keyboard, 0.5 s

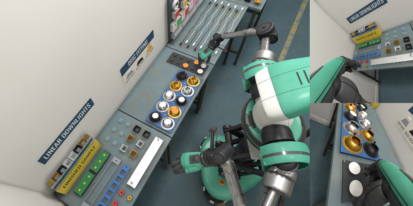R 280 1282 1053, 1 100 0, -87 1 -49, 29, tips 15 17 124, 15 78 125, 7 44 74, -10 40 66, -22 39 60. L 79 932 230, 0 100 0, 100 0 -2, 96, tips 15 12 123, 21 -106 124, 4 -106 125, -13 -107 122, -28 -104 102. Base. Camera 1318, -6 87 49, 100 7 0

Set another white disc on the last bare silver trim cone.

R> a1 f9 k1 e1 j1
